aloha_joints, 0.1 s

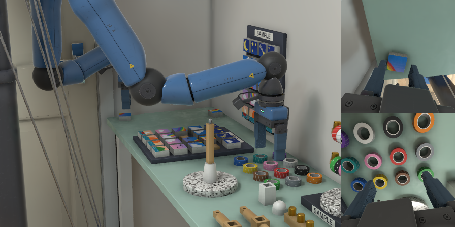R joints 17 23 82 0 -105 -17, 549 -362 77, 0 0 -100, 0 -100 0, 94. L joints 23 -11 120 0 -110 -40, 336 326 58, 0 0 -100, -28 -96 0, 46. Torso joints 709. Base. Camera -149 -1628 568, 31 91 -26, 95 -32 -1
[0.410, -0.190, 2.102, 0.004, -1.914, -0.697, 0.49, 0.302, 0.399, 1.438, 0.000, -1.837, -0.302, 1.00, 0.709, 0.000, 0.000, 0.000]

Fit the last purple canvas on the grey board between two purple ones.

[0.408, -0.194, 2.104, 0.001, -1.907, -0.697, 0.49, 0.302, 0.399, 1.438, 0.000, -1.837, -0.302, 1.00, 0.709, 0.000, 0.000, 0.000]
